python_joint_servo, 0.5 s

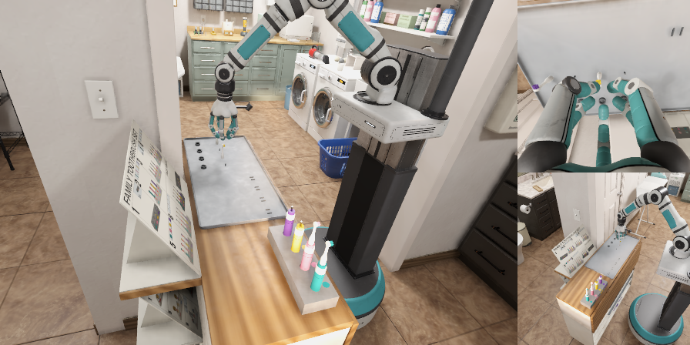R joints 21 44 95 1 42 -48, 592 -201 121, 0 1 -100, 89 45 0, 30, tips 0 -23 147, 22 -7 147, 14 19 147, -14 19 146, -22 -7 147. Torso joints 814. Base. Camera 902 851 632, -35 -77 -53, -93 37 9
arm.servo_j([0.365, 0.760, 1.658, 0.012, 0.729, -0.841])
arm.gripper.move(0.030)
arm.move_thumb(0.000, -0.023, 0.147)
arm.move_index(0.022, -0.007, 0.147)
arm.move_middle(0.014, 0.019, 0.147)
arm.move_ring(-0.014, 0.019, 0.146)
arm.move_little(-0.022, -0.007, 0.147)
torso.move(0.814)
base.move(0.000, 0.000, 0.000)

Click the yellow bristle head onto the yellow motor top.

arm.servo_j([0.382, 0.806, 1.634, 0.004, 0.701, -0.853])
arm.move_thumb(0.000, -0.024, 0.147)
arm.move_index(0.022, -0.008, 0.147)
arm.move_middle(0.014, 0.019, 0.146)
